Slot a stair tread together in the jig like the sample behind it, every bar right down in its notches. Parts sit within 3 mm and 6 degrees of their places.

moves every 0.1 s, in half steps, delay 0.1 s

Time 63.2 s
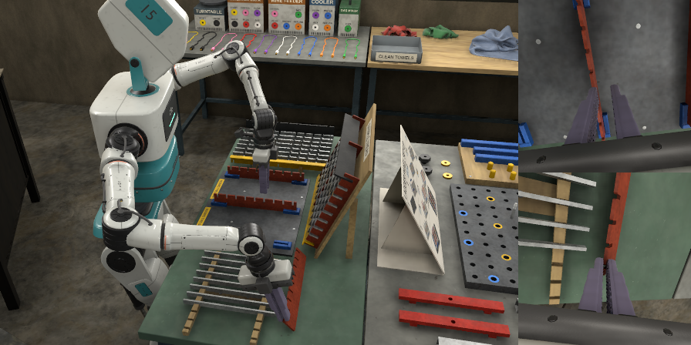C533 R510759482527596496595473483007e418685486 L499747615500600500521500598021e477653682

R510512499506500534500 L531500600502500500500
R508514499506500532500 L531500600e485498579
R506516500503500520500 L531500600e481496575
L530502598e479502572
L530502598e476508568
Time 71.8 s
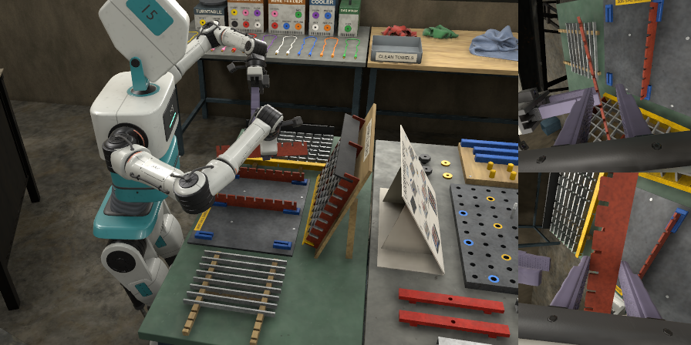C533 R501705610498574567503567426045e457675509 L492693627497571430503570571035e452652737

R508488528
R503494508
R500496500502502500500
hold
L500500500
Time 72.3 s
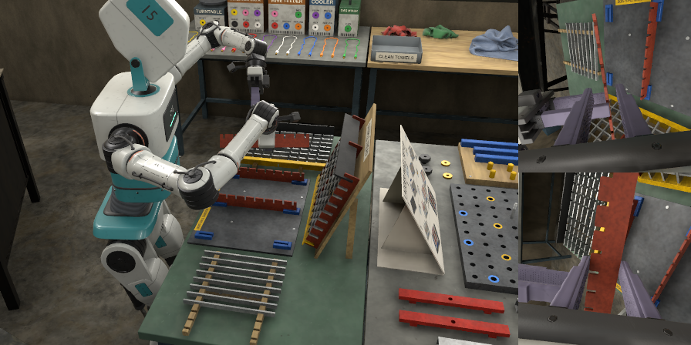C533 R502703618503571571497571429045e458674511 L492693627497571430503570571035e452652736

hold
R500498500
L498500500
L498500502
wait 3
L497516482
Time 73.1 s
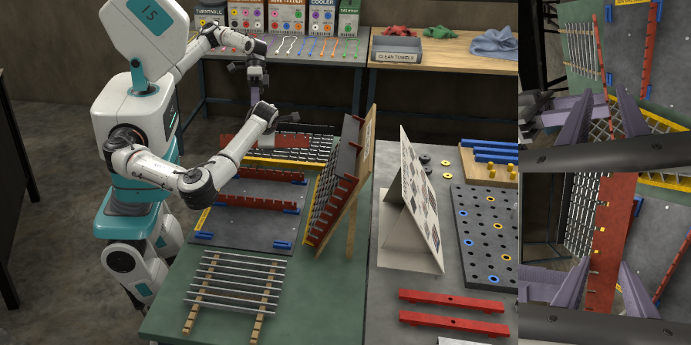C533 R502703618503571571497571429045e458675511 L492693627497571430503570571035e452652737

L496534466
L498536464
L498530470e517498483
L498526476e515498485
L498526476e515500485
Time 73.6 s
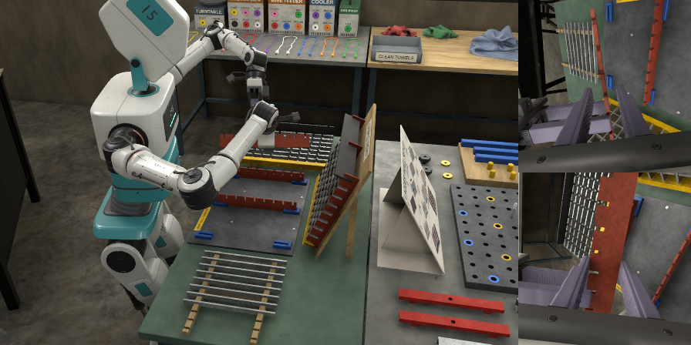C533 R502703618503571571497571429045e458674511 L492701619497571430503570571035e456653733

L498524476e515500483
L499520478e513500485
R500496500 L497512488e507502491
Le502502498
hold
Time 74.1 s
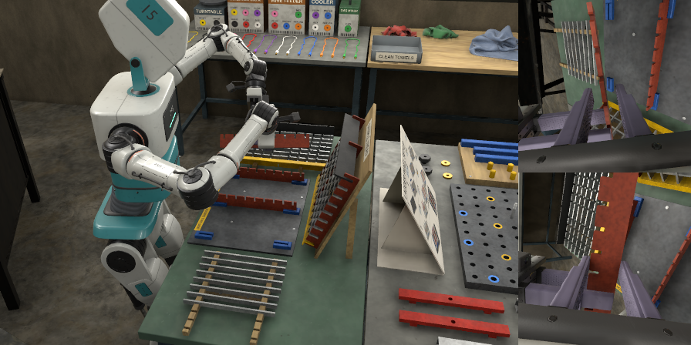C533 R503703618503571571497571429045e459674511 L491706614497571430503570571035e460653729

L500500500500502500465
L500500500
hold
hold
hold
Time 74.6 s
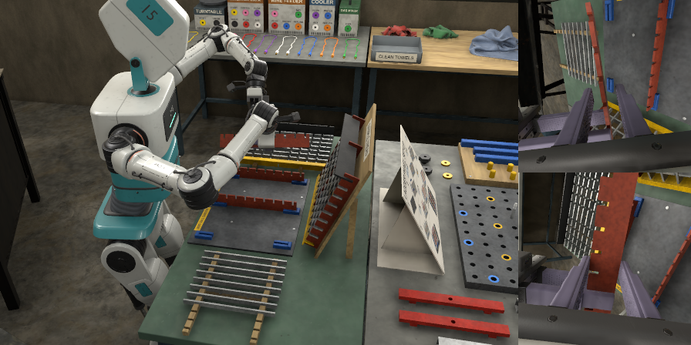C533 R503703618503571571497571429045e459674511 L491706614497571430503570571035e460653729

hold
hold
hold
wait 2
B500500495
B500500482
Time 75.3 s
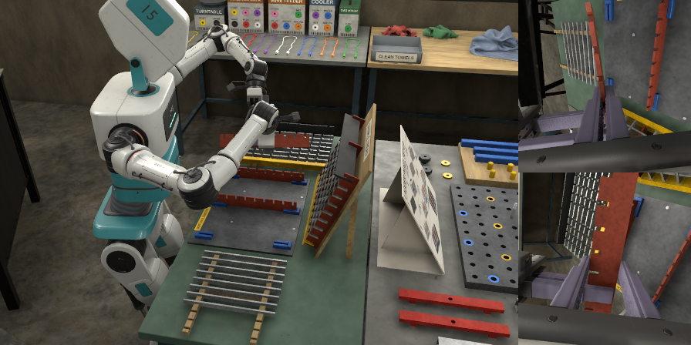C533 R503703618504571571497571429045e458674510 L491706614497571430504570571005e461653729

B500500468
R500498496 L500500496 B500500463
B500500472
hold
L500498504
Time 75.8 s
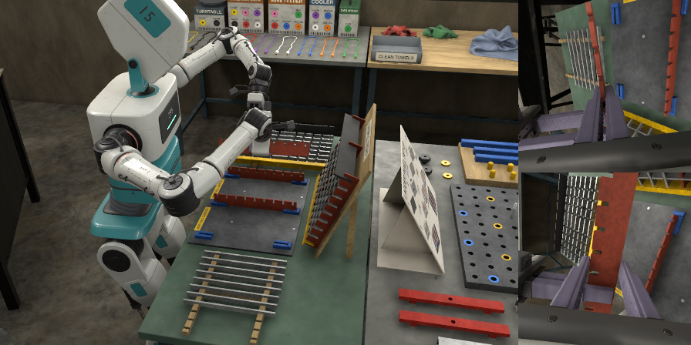C533 R501703605511570570490571430045e446675504 L490706603489571431511570571005e471653721

hold
R498498500
hold
L500500500
hold
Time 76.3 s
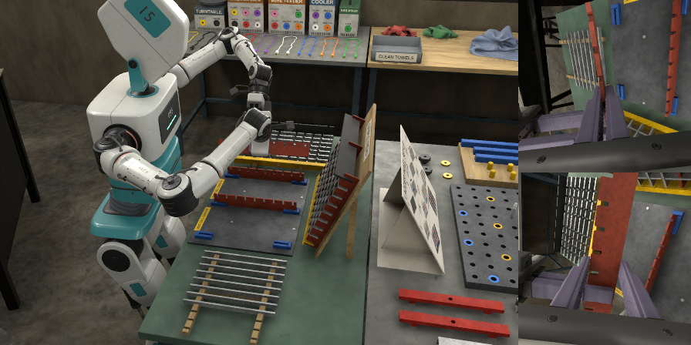C533 R502703606511571570490571430045e447674504 L490706604490571431511570570005e471653721

hold
R500500500500500500514
hold
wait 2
R497494492
R494476474
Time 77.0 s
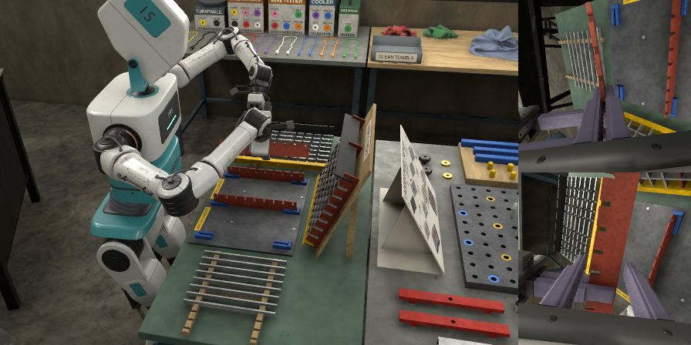C533 R501702606511571570490571430059e447674504 L490706604489571431510570571005e471653721

R491460454
R484458433494500500500
R477468417488500503500
R468496408484502503500
R467518418482502503500
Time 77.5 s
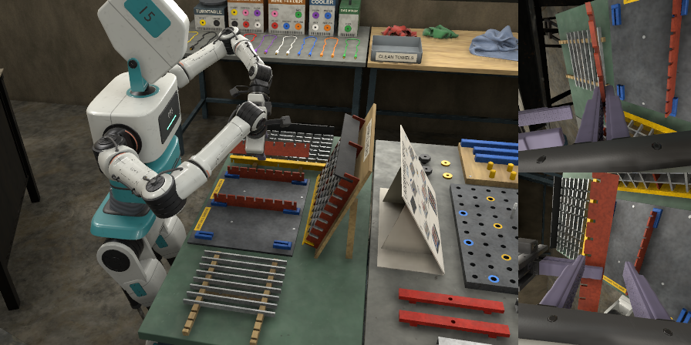C533 R496694587511576564489565425059e437671497 L490706604489571431510570570005e471653721

R481516453488500503500 L498498500e506526506
Le512548507
Le514554503
Le514558501
R498500500 Le512554499
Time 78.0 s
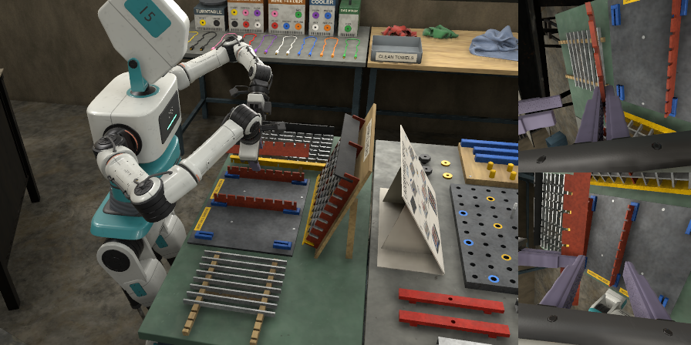C533 R494696581510579560488561422059e434671495 L490706604489571431510570571005e473661722

Le512556495
Le511556491
Le511554489
Re500500500 Le509556487
Le511574479
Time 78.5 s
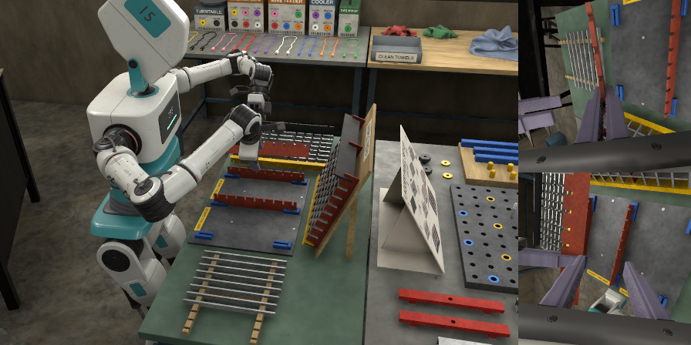C533 R494697581510579560488561422059e434671495 L490706604490571431510570571005e476679720

R498502494498500500460 L500502496500500500500e510560475
R481518461490502501460 L493518482508502497500e516528467
R467536424482502503460 L482544465520502495500e526506444
R460540406478502503500 L475562450528504494500e533488426
R458542405476502506467 L472572444530504494500
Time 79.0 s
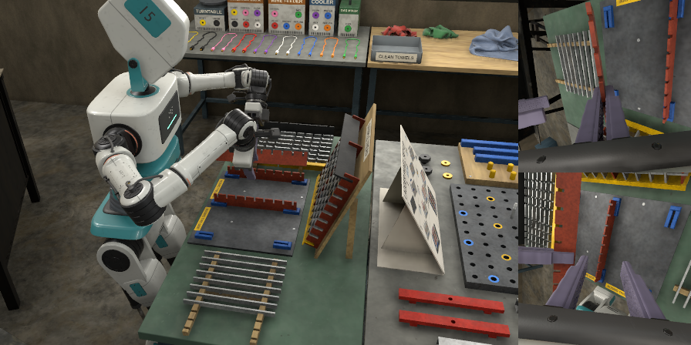C533 R489702570510584553486554417040e429671492 L487713599490578439512562578005e480687712

R458542407474502506500 L472576444532502492500
R458542409476502506500 L472574446532502492500
R458542409476502506500 L472574444532504492500
R458540409476502506500 L472574444532504492500
R458540407476502506500 L472574444532504492500
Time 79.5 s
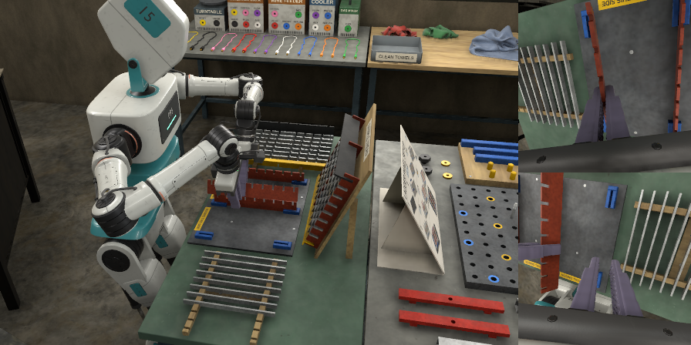C533 R478713544507594533482533407018e414674486 L480735583493594467517534592005e488684683

R458540407476502506500 L472572446532502492500
R460540408476502506500 L475570450532502492500
R460538408476502506500 L479566455528504492500
R460536412476502506500 L484554471520504493500
R463534420478502505500 L491538485514502495500
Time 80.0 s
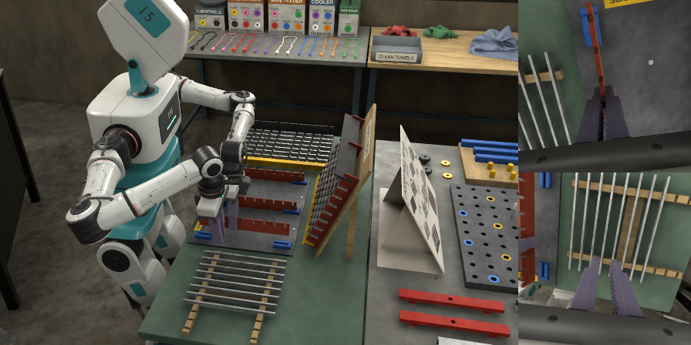C533 R467724518503599511479512403018e399677483 L473755569498600496521504598005e481685649

R472526438484502503500 L498518494e488498477
R481516457488502503500
R491508479 L502496502500500498500
R498502494 L500496500500500498500
hold
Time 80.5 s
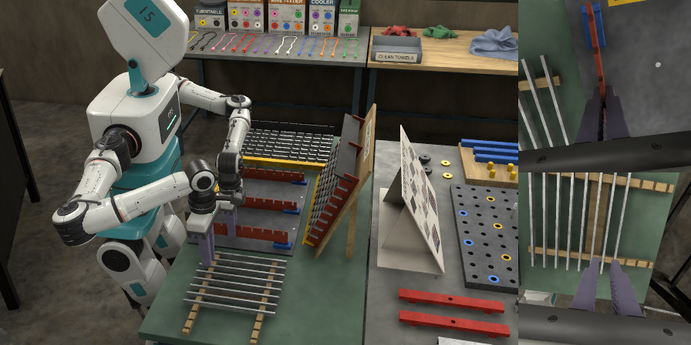C533 R461729506500600500478500402018e391678483 L473759568500600501522499598005e478686642

hold
hold
hold
L500496500
L500494500
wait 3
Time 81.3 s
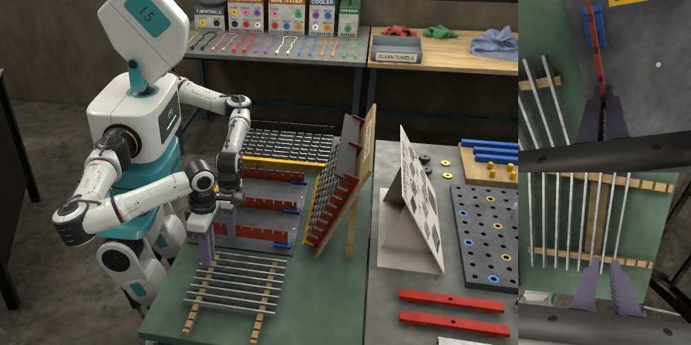C533 R461729506500600500478500402018e391678483 L472759568500600501522499598005e478686642

L504498500498500494500
L506498500495500490500
L504506500497498492500
L500516500
L494516500500500498500
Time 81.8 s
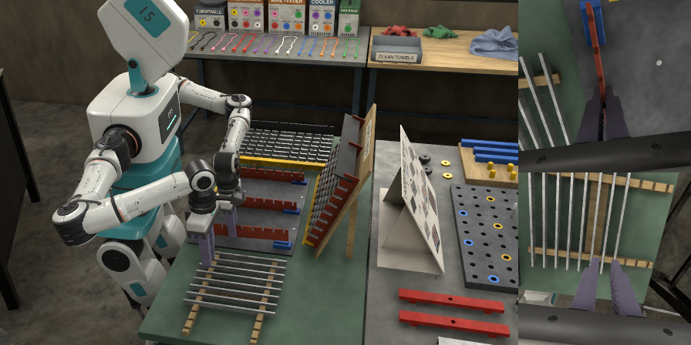C533 R461729506500600500478500402018e391678483 L473761568504600499521500598005e478687643

L494510500
L496508502500500504500
L498510500501500510500
hold
hold
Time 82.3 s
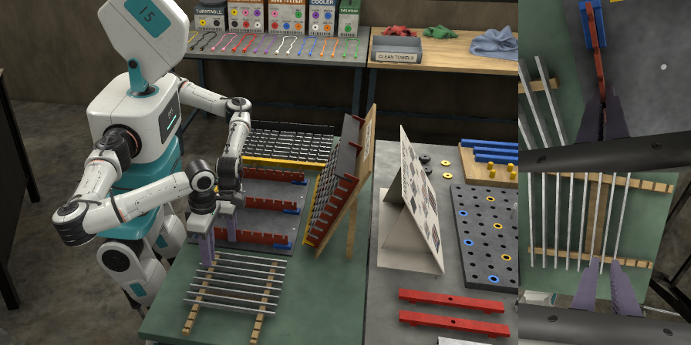C533 R461729506500600500478500402018e391678483 L473764568500600499521501598005e478689643

hold
L498500502502500498515
hold
hold
hold
hold
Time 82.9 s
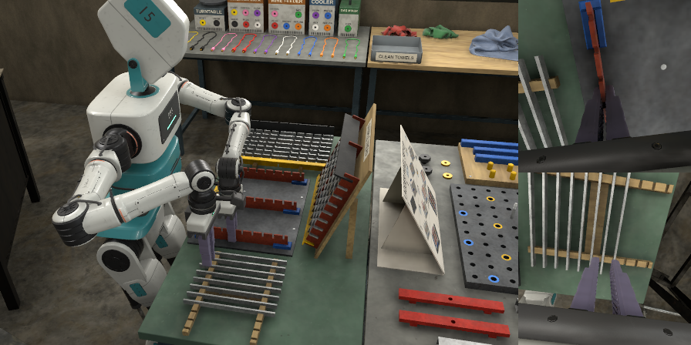C533 R461729506500600500478500402018e391678483 L473764568500600500521500598008e478689643

L502500500
R508512493 L502490500
R523534484 L502472500
R536554476 L500452500
R544568467 L500438500
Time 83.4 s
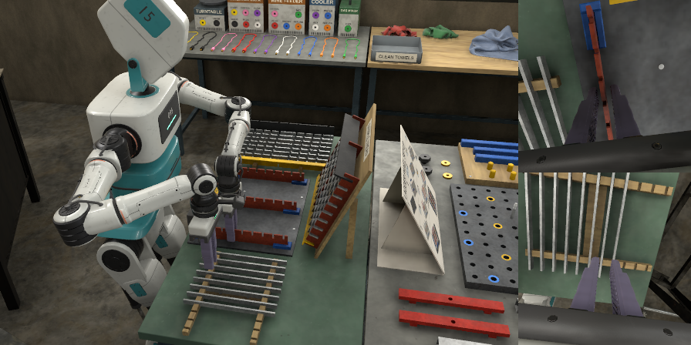C533 R463733504500600500478500402018e393678483 L472761568501600500521500598020e478687643

R546574465 L507438514500500502512
R544574469e532506500 L517448539e523470539
R536562476e526502502 L528464566e532476564
R525546484 L538482586e534486584
R511530491 L538494596
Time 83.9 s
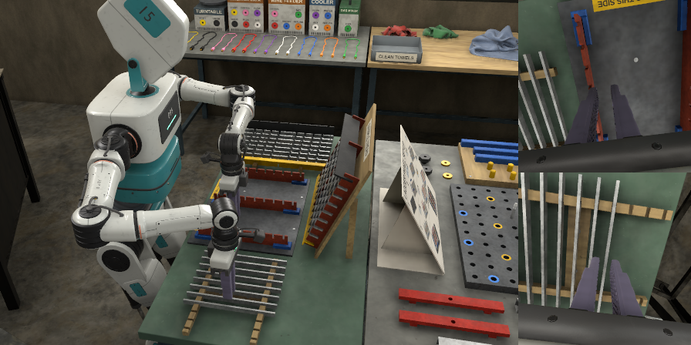C533 R475752496499600501478500402018e401680483 L476747576500600500521500598026e483680651

L540498598
R502500500 L540500598
L540502598
L540500596502500500500
L542500595e496492588
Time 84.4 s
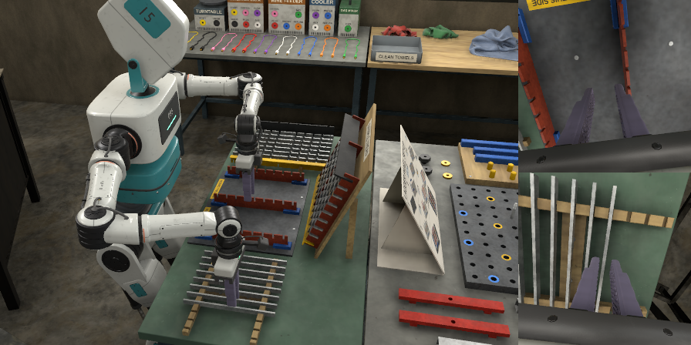C533 R477756495500600500478500402018e403681483 L487746603500600499521501598032e488680679

L542500597
L540500598
L540500598
L540498596
L540498596
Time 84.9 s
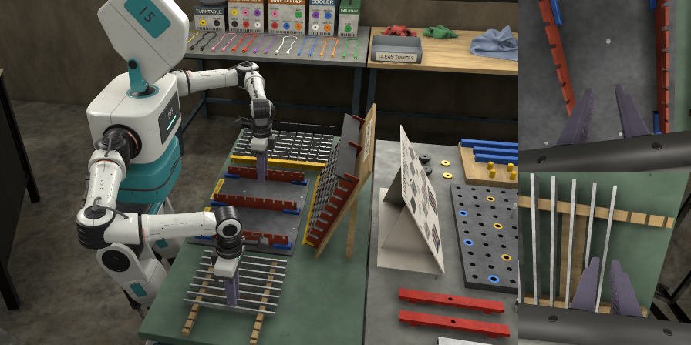C533 R477756495500600500478500402018e403681483 L500746633500600499521501598032e482680709

L540500598
L540502598502500500500e466492564
L542500595
L540502594
L538510590
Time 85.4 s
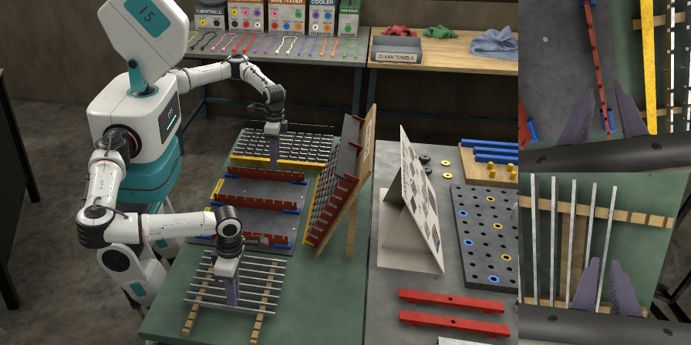C533 R477756495500600500478500402018e403681483 L511746660500600500521500598032e472679726

L531518572
L519526547
L510522523
L505510508
hold
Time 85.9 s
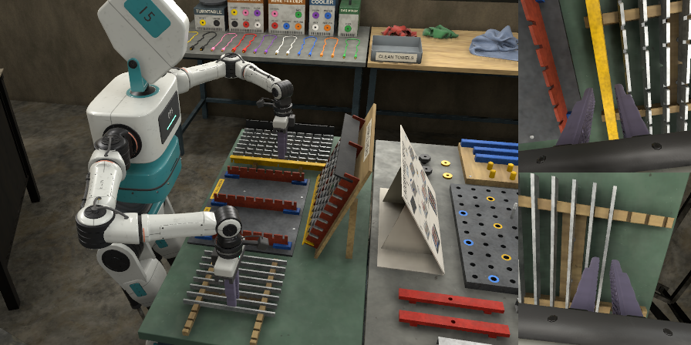C533 R477756495500600500478500402018e403681483 L516751674500600500521500598032e468682731

hold
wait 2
L500502498
hold
L500502500
hold
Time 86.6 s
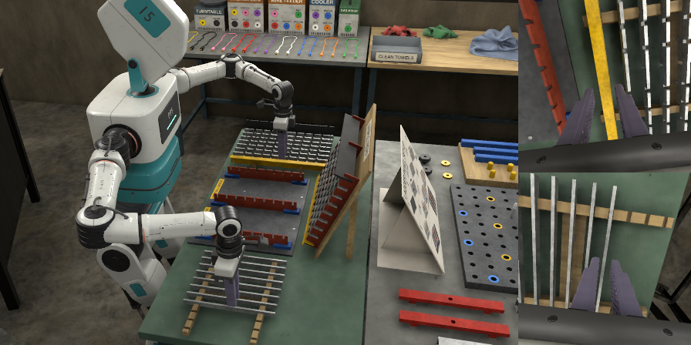C533 R477756495500600500478500402018e403681483 L516751674500600500521500598032e468682731

hold
L500524500
L498548500
L500552500
L500540500
L500522500
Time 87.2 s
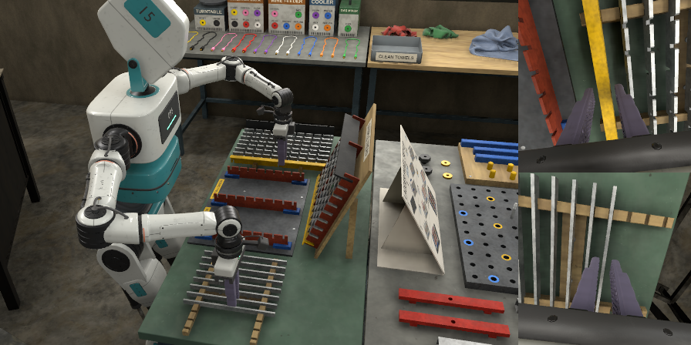C533 R477756495500600500478500402018e403681483 L516760674500600500521500598032e468686731

L500508500
hold
L500500500500500500468
hold
hold
hold
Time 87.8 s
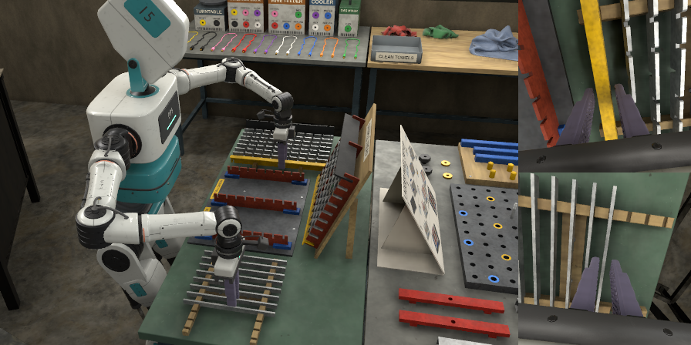C533 R477756495500600500478500402018e403681483 L516762674500600500521500598032e468686731

hold
hold
L498494498e500488502
L500462498
L498426496498504500500
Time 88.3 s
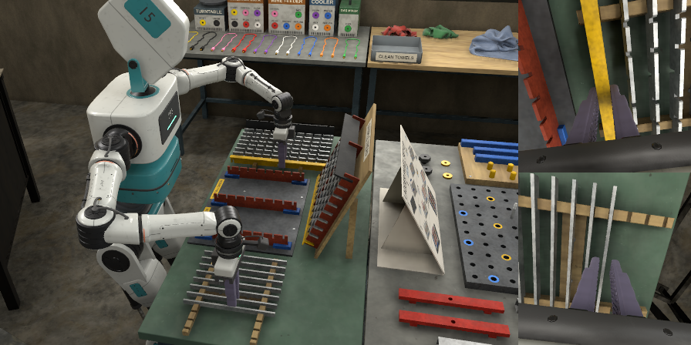C533 R477756495500600500478500402018e403681483 L516760674500600501521500598018e468684731

L483418485500516500500
L464436476500530500500
L452460465500538500500
L441480460500538500500
L437490454500538502500
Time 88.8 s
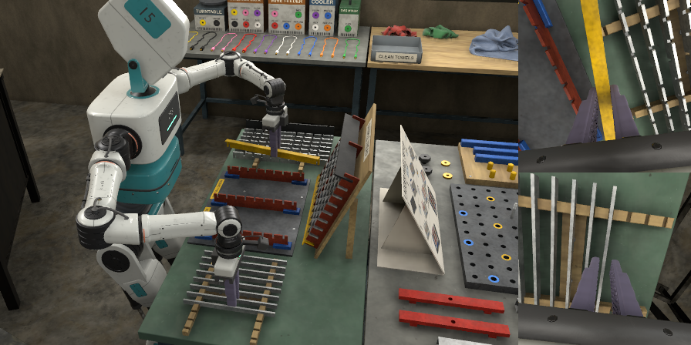C533 R477756495500600500478500402018e403681483 L506746666501600500547500588018e468680732

L439496454502538502500
L441498452502538502500
L441498450500538502500
L443496450500538502500e522494471
L444496447500536500500e524492468
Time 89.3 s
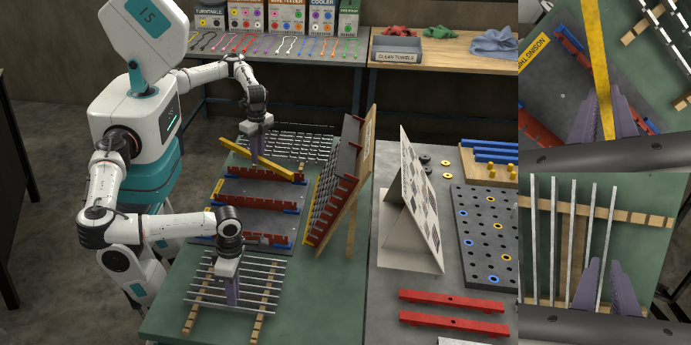C533 R477756495500600500478500402018e403681483 L491746654500600500574500568018e471680727

L446496445500536500500e527496460
L446498445500538502500e529498454
L448496443500538502500
L448496443500538500500
L448496443500538500500
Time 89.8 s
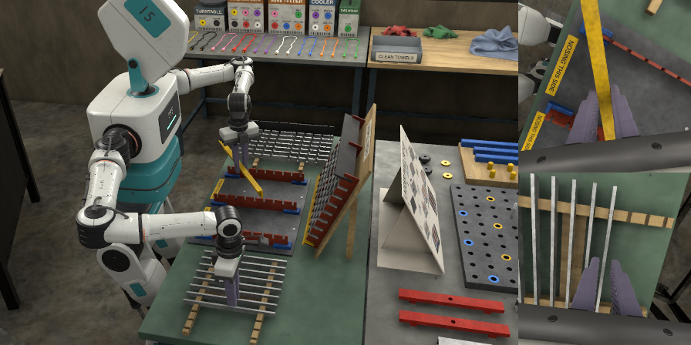C533 R477756495500600500478500402018e403680483 L475746637500600500594500533018e481679712

L450496443500538500500
L450496441500536500500
L450498441500536500500
L452500441500538500500
L454504443500538500500
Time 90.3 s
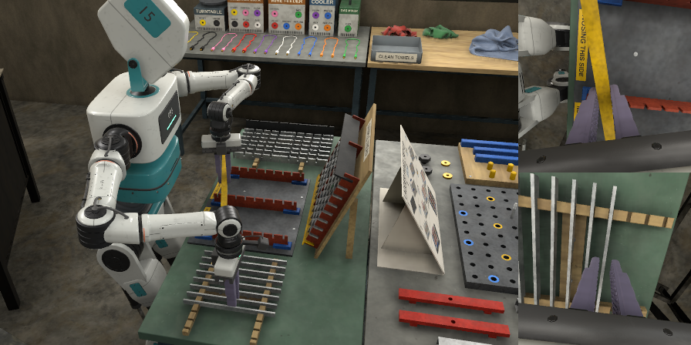C533 R477756495500600500478500402018e403680483 L463746623501600500600499501018e486680696

L461510454500532500500
L472512468500524500500
L485508485500512502500
L496500496
L500496500
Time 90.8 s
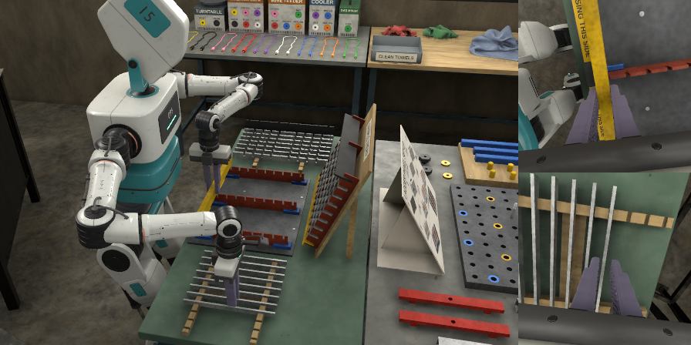C533 R477756495500600500478500402018e403680483 L455749613500600500598500478018e488682681

hold
hold
L500500500500500496500
L502504498
L500508498
L500512500
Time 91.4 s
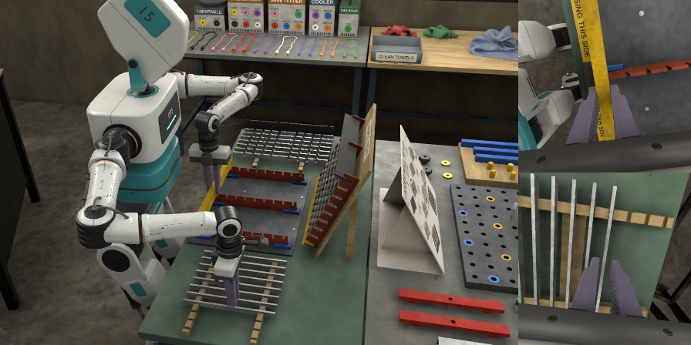C533 R477756495500600500478500402018e403680483 L455750613501600500598499478018e488683681

L500514500
L500514502
L500514502
L500512500502498498500
L500516500
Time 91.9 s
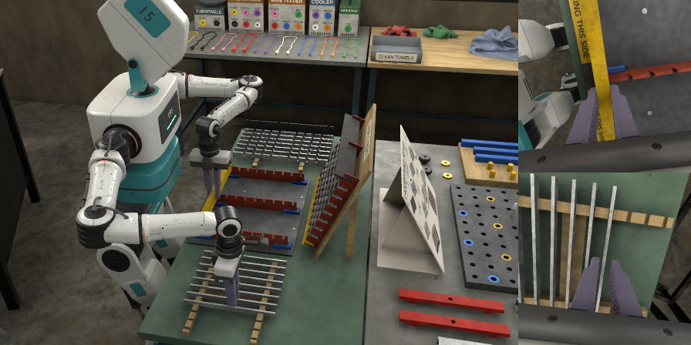C533 R477756495500600500478500402018e403680483 L455755613501600500598499478018e488685681

L500520500
L500510500500500500500
L500500502
hold
hold
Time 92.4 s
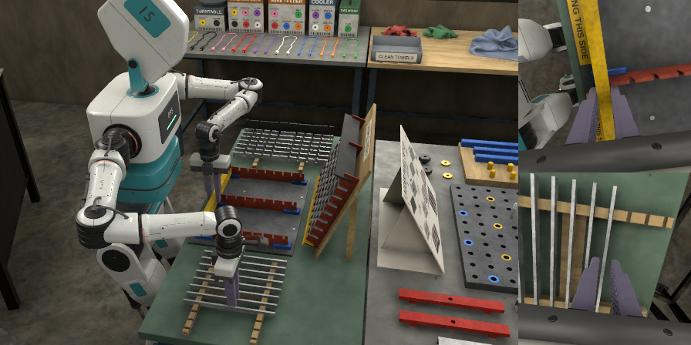C533 R477756495500600500478500402018e403680483 L455758613502600500598498479018e487687680

L500502500500500500514
hold
hold
hold
hold
hold
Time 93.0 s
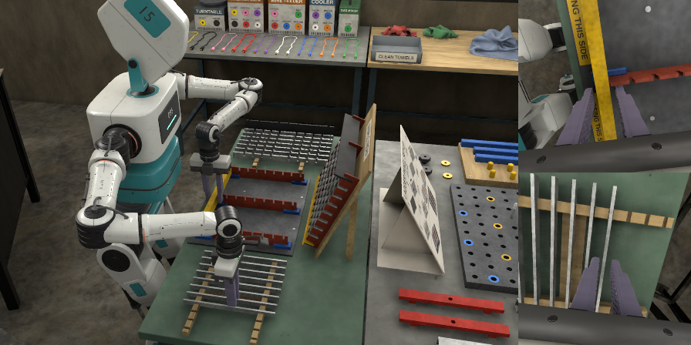C533 R477756495500600500478500402018e403681483 L455758613502600500598498479032e487687680

L500482500
L500454500e502470498
L507442510500508500500e503458514
L522450529500522500500
L535466546500532502486
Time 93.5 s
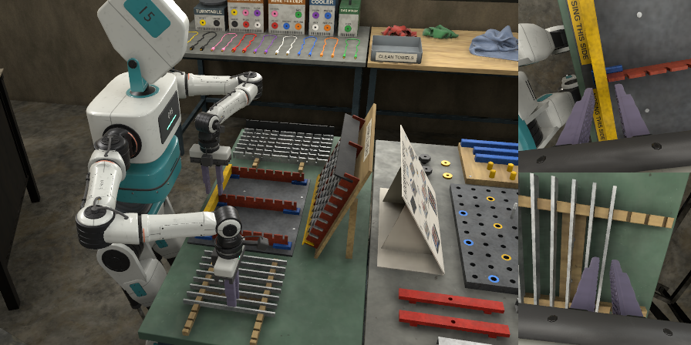C533 R476756495500600500478500402018e403681483 L457749615502600500597498474032e488682682

L542482553500536502500
L544492557502536500500
L544498559502536500500
L544500559500536500500
L546500559500536500500
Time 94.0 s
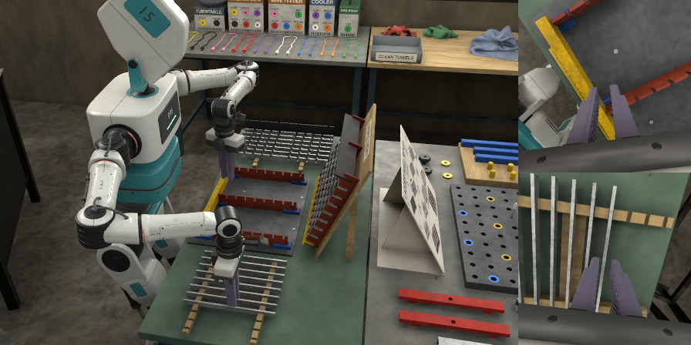C533 R477756495500600500478500402018e403681483 L469745632501600499581499441018e483679706

L546500559502536500500
L546500559502536500500
L544500559502536500500
L544500561502536500500
L546500561500536500500
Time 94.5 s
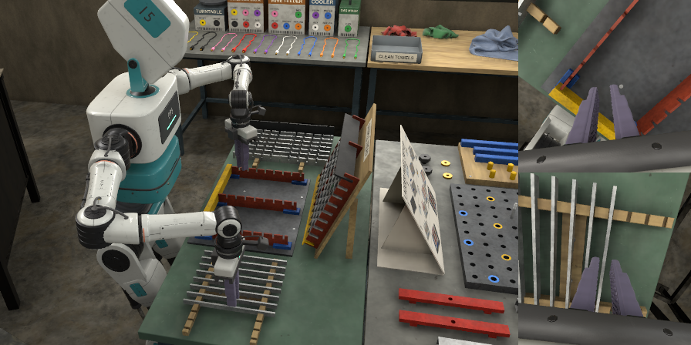C533 R477756495500600500478500402018e403681483 L482745648500600500556500417018e474680723

L546500559500536500500
L546500559502534500500e471492540
L544500559502534498500
L544498559500536498500
L546498559500536500500
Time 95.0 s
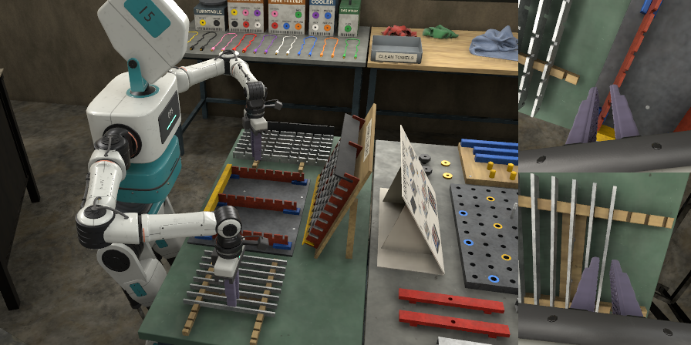C533 R476756495500600500478500402018e403680483 L494745665500600499526499403018e465679735

L546500559502536500500
L546502557502536500500
L544508557502536500500
L544516557500536498500
L535524548500532498500
